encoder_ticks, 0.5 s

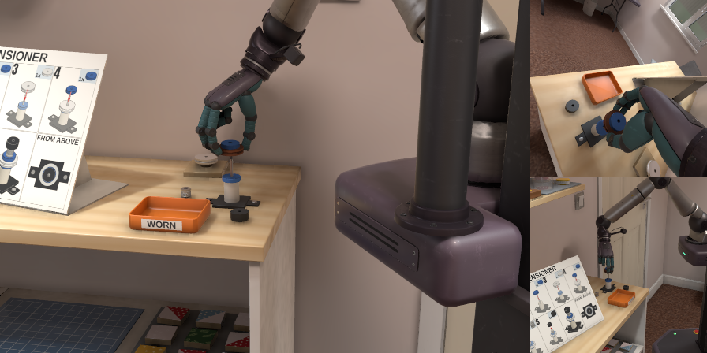R joints -13 46 -12 83 -126 -62 61, 567 155 912, 1 0 -100, -3 100 0, 41, tips 14 17 124, 24 73 125, 6 73 125, -10 40 60, -21 40 54. Torso joints 681. Base. Camera -649 593 1266, 88 -37 -30, -39 -92 0
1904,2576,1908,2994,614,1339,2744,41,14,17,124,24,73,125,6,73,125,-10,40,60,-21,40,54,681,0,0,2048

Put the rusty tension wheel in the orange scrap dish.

1788,2586,1970,3040,648,1472,2793,27,15,30,122,23,67,124,6,67,124,-10,42,56,-22,41,51,682,0,0,2048
